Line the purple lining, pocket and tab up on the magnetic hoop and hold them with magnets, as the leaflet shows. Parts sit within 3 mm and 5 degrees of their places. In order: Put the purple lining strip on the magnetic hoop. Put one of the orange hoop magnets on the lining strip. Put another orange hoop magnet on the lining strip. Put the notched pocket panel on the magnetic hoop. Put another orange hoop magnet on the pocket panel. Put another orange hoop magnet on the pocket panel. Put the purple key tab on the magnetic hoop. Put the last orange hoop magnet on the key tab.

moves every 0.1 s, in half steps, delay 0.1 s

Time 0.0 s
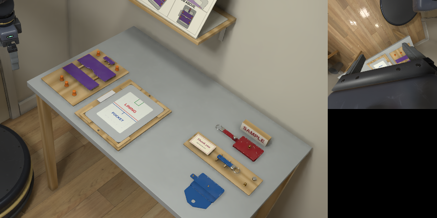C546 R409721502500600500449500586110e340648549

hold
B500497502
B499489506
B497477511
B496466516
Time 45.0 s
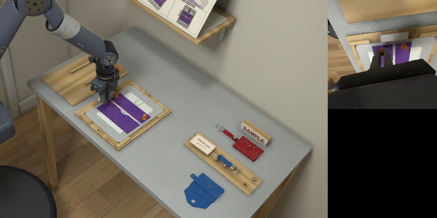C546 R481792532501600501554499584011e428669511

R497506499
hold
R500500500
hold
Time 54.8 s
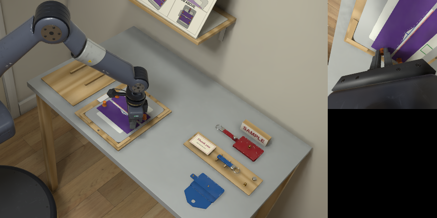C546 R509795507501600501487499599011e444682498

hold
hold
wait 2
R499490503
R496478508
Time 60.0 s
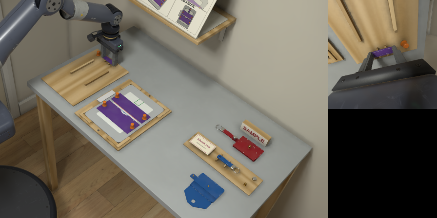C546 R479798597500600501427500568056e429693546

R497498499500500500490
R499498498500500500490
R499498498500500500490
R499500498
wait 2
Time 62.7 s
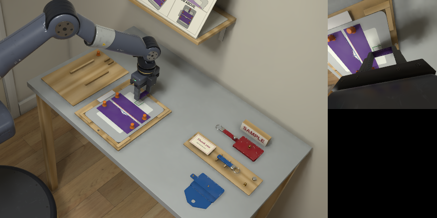C546 R517792543500600501568500573055e446692517

R497508499
R498504501
hold
hold
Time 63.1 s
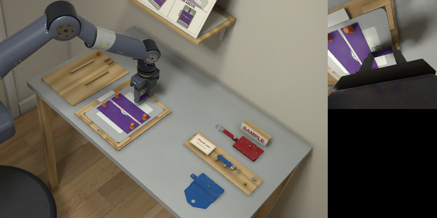C546 R517794543500600500568500574055e447693517

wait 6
R497498499
hold
R498498501
hold
hold
R497502499500502500500
R496508501498502501500
R496512501496502501500
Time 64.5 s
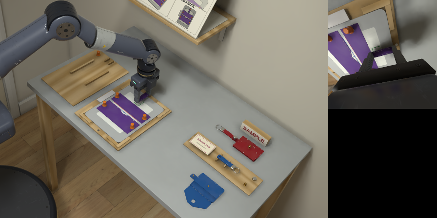C546 R517794543500600500568500573055e447693517

R498510501
R497508499
R497506499
R497504499
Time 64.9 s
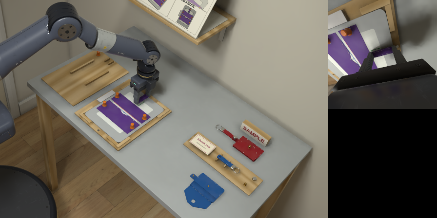C546 R516797543499600499569501573055e448695518

R499502498500500500510
R499500498500500500507
hold
hold
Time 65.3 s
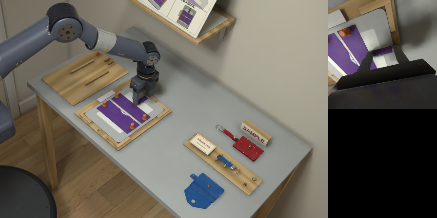C546 R516798543499600499569501573064e448696518

hold
hold
R497486499
R496474501
R489458512
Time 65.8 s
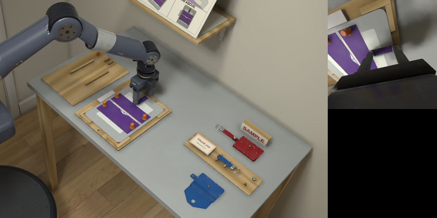C546 R516796543499600499569501573062e448695518

R475450529500500500468
R454456556
R436470578
R427484589
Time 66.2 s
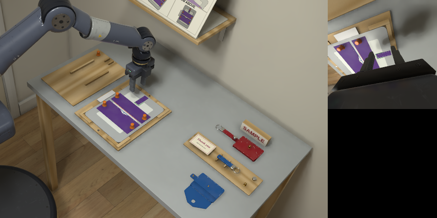C546 R509787553500600499569501573045e443689521

R425490594502500499500
R424496593
R425498594
R426500592
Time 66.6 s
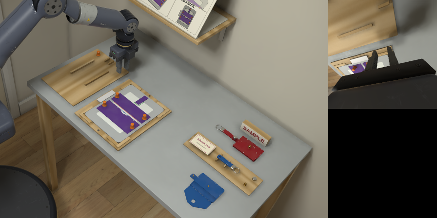C546 R493785574500600499569501573030e434684531

R426498592502498499500
R428500587
R435502581
R445506567
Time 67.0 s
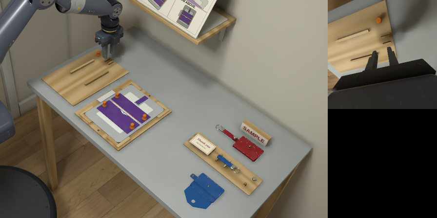C546 R477786594501600500568500573030e426684541

R454508556
R463512543
R474516531502500499500
R484516517
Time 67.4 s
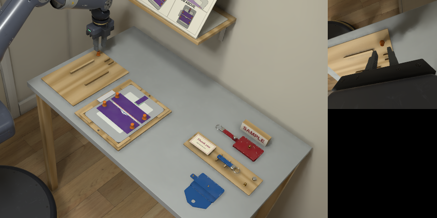C546 R468788605501600500568500573030e421687548

R494512506
R498508501
R499506498
hold
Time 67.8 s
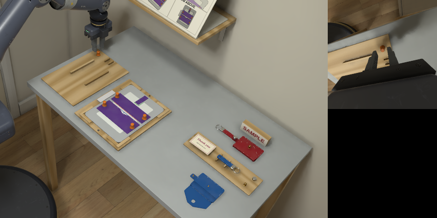C546 R467791607501600500568499573030e421689550

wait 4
R501498497
hold
hold
hold
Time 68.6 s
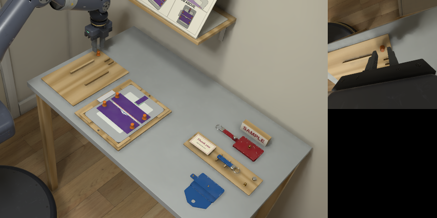C546 R467791607501600500568499573030e421689550

R501506496
R501512496
R501520497
R501522497
R501516497
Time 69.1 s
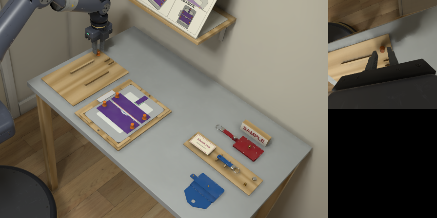C546 R467794607501600500568499573030e422691550

R499510498501500502470
R499506498
hold
hold
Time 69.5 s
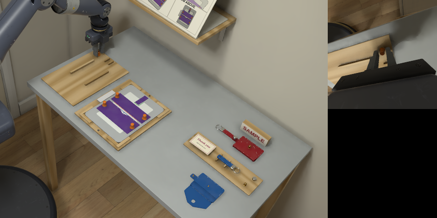C546 R467797607500600500568500573018e423692551

hold
hold
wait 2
R499488498
R501476497
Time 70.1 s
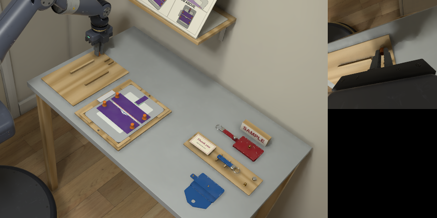C546 R467797607500600500568500573011e423692551

R510460486
R524450470
R546456444
R564470422
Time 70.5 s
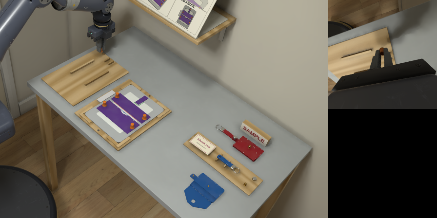C546 R471788602500600501568499573011e422688548

R573484411500500500500
R578492407
R579498404
R579500404
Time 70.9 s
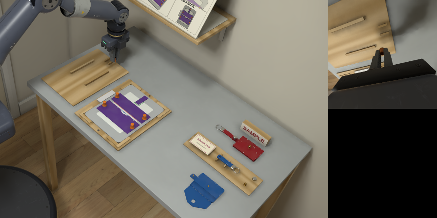C546 R488786583500600501568499573011e429685537

R577498405
R575498410
R572500415
R566504421
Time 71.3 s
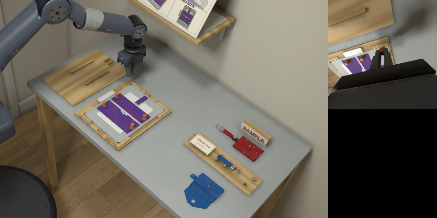C546 R505786563500600501568500573011e438687527

R555508433
R544510445
R533516458
R524518470
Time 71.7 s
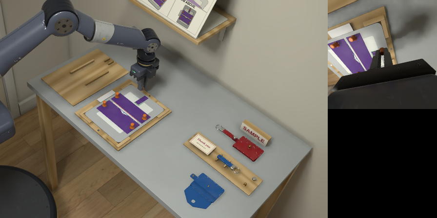C546 R516788549500600501568500573011e445692520

R513518481
R504512492
R501508497
R499504498
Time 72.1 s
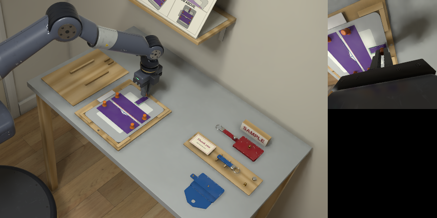C546 R519792546500600500568500573011e448695518

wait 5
R498498501
hold
hold
R497498499
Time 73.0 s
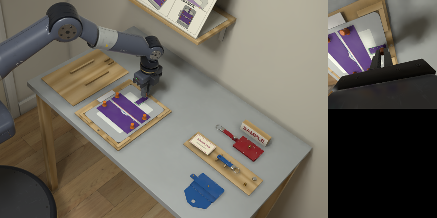C546 R519792546500600500568500573011e448696518

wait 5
R499502498
R499506498
R499506498
R499506498
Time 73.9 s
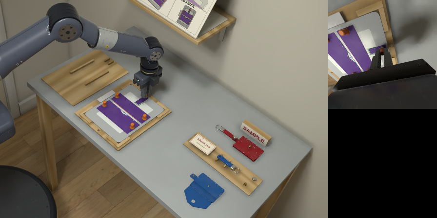C546 R519793546500600500568500573011e448696518

R497506499
R497504499
hold
R499500498499500498513
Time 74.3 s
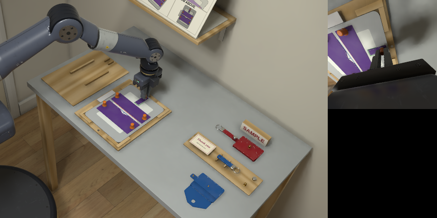C546 R519795546500600500568500573011e449697519

hold
hold
R497498499
hold
hold
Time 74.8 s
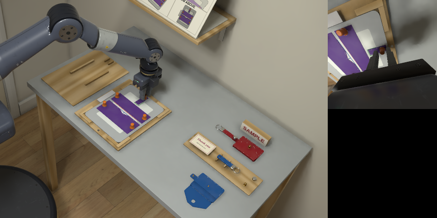C546 R519795545501600500568499573024e448696519

R497488499
R497476499500500500540
R497456499500500500540
R496438495500500500540
R481424481500500500540
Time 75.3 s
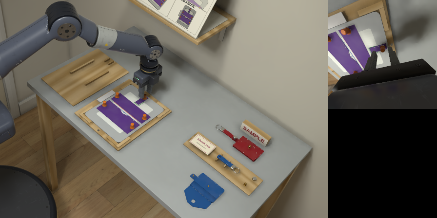C546 R519790545501600500568499573039e447694518

R466418464500500500540
R454424452502500499540
R449440449501500502540
R452456452501500502536
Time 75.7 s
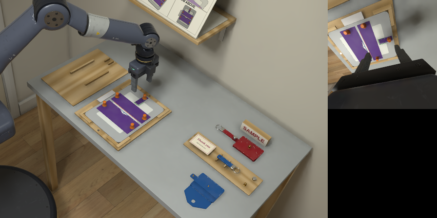C546 R513773539501600501568499573075e439680513

R457464455
R465472463
R475480472498500501500
R481486481
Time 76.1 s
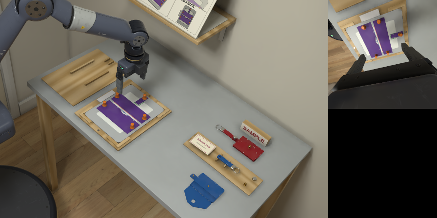C546 R504765529501600501568499573110e430669507

R488490489
R494496495
R497498499
hold
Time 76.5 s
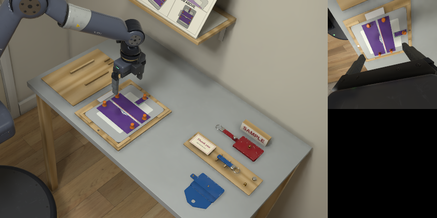C546 R501763527501600500568499573110e427667505

hold
hold
hold
hold
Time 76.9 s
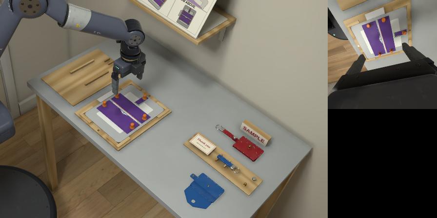C546 R501763527500600500568499573110e427667505

hold
hold
hold
hold
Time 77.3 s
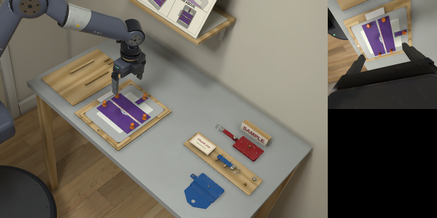C546 R501763527500600500568499573110e427667505

done
